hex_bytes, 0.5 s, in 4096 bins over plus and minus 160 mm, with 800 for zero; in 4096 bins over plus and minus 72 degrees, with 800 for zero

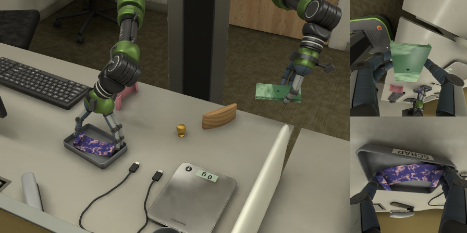R -234 875 992, -11 95 -30, 94 0 -34, 124, tips 0 -70 145, 12 71 147, -12 71 147. L 322 753 1059, -27 96 6, -19 1 -98, 59, tips 0 39 145, 12 -38 146, -12 -38 146. Base. Camera 907, 0 62 78, 100 0 0

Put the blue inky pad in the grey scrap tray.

7F47FD7CC8008008000008007CF7FC80081C7FF800825801800800800800800800A69800800800800800800800800800800800800
